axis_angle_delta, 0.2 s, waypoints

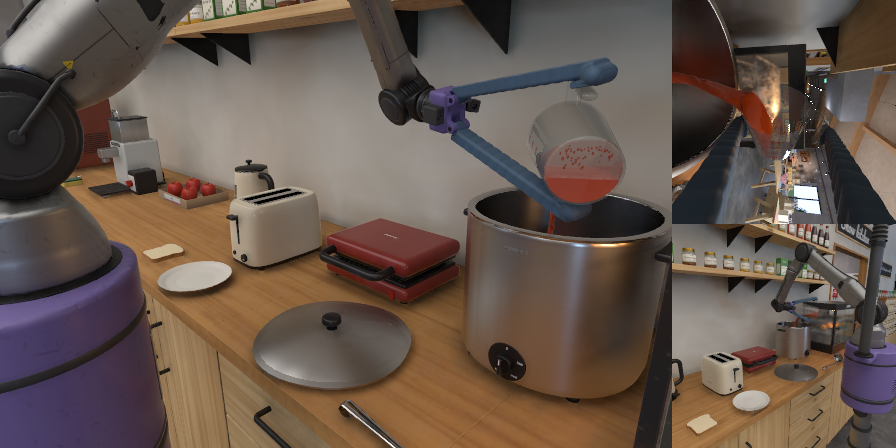R 663 -413 441, -17 -98 -12, -15 -10 98, 175. Camera -54 -692 568, 62 72 -32, 75 -66 -4

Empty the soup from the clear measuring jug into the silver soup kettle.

position: 1.3 0.4 0.1; rotation: -0.55 0.80 0.23 10.1; gripper: 16.6
